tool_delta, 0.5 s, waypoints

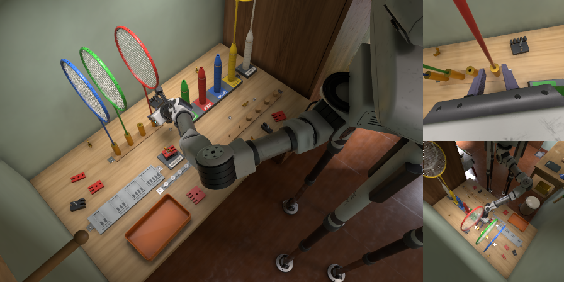R -228 987 729, -55 71 43, 62 0 79, 36. Base. Camera 1092, 0 85 52, 100 0 0

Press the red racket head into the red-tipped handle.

R513501520500500500500 B500500500
